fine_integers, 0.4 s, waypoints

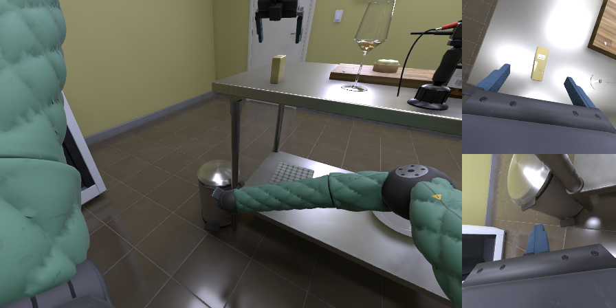R 678 462 408, 46 65 -60, 33 -76 -57, 0. L 855 323 1044, 50 8 -86, 15 -99 0, 110. Camera 136 53 1068, 71 45 -53, 54 -84 0
67844,46238,40808,-23199,-1966,-7477,0,85462,32299,104429,-29851,-2209,-8152,11000

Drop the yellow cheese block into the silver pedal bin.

67816,46153,40889,-23198,-1966,-7473,0,86606,32341,102374,-29896,-2191,-8163,8200
